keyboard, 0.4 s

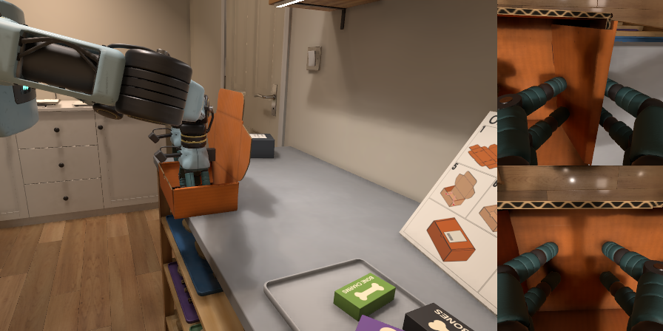R -127 316 788, -1 100 4, -38 -4 92, 44, tips 19 -30 131, 19 30 131, -19 30 131, -19 -30 131. L -166 290 920, 7 99 10, -40 -6 91, 28, tips 18 23 130, 19 -21 129, -19 -20 129, -19 22 130. Base. Camera 335, 1 28 96, 100 -3 0

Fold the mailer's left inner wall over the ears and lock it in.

R> z4 L> a2 f2 w4 i1 j1 x22 thumb 0 -10 -2 index 0 12 -2 middle 0 13 -4 ring 0 -12 -3
